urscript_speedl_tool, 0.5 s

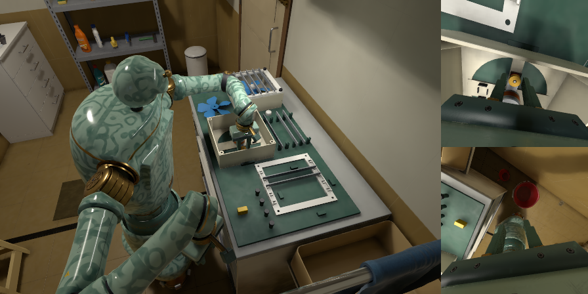R -64 664 246, 0 100 0, -53 0 -85, 38. L 68 790 734, 0 100 0, -96 0 -27, 31. Base. Camera 1659, -3 73 68, 100 4 0

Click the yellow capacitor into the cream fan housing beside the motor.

speedl(in_tool([0.000, 0.000, 0.000, 0.00, 0.00, 0.00]), a=5) # right
rq_move(167) # right
speedl(in_tool([0.019, 0.008, -0.107, 0.01, 0.01, -0.28]), a=5) # left
rq_move(182) # left
set_base([0.000, 0.000, 0.000])
